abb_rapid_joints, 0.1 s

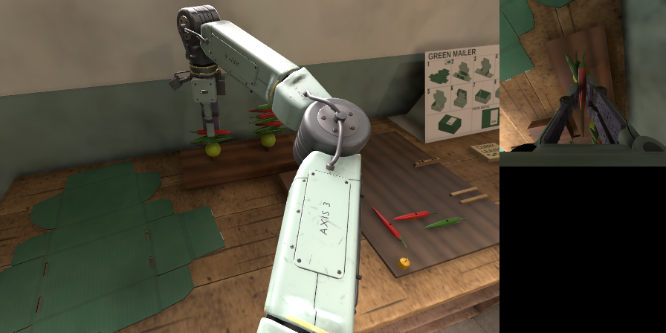R joints 16 107 -80 67 -78 106 -45, 793 200 1006, 0 0 -100, 99 17 0, 12. Torso joints 619. Base. Camera 239 12 1358, 75 11 -65, 15 -99 0
MoveAbsJ [15.9,106.8,-79.8,67.2,-77.8,105.6,-45.3], vmax, fine, tool0;
g_MoveTo 11.8;
Set_torso [619.2];
Set_base [0.0,0.0,0.0];

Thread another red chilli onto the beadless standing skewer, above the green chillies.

MoveAbsJ [15.9,106.6,-79.9,67.3,-77.9,105.4,-45.3], vmax, fine, tool0;
g_MoveTo 9.0;
Set_base [0.1,-0.1,0.0];
